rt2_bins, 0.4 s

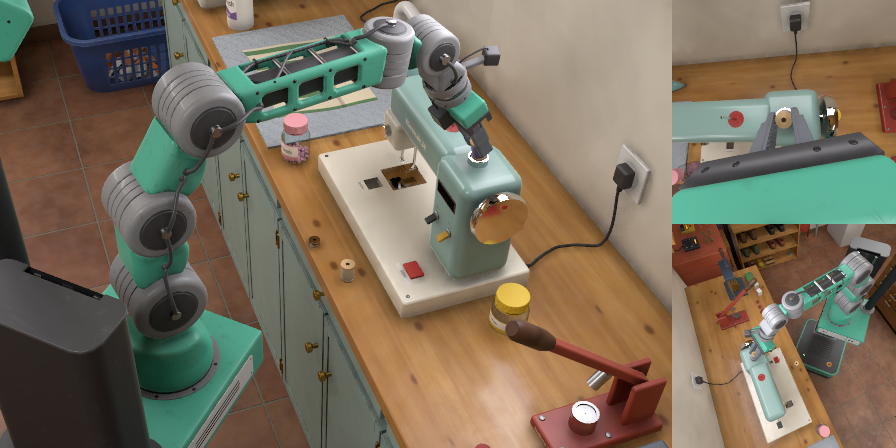R 545 -335 315, 40 -28 -87, -57 -82 0, 25. Camera -733 -633 1302, 68 29 -68, 42 -91 2

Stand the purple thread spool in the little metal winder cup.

0 128 127 127 141 144 128 211
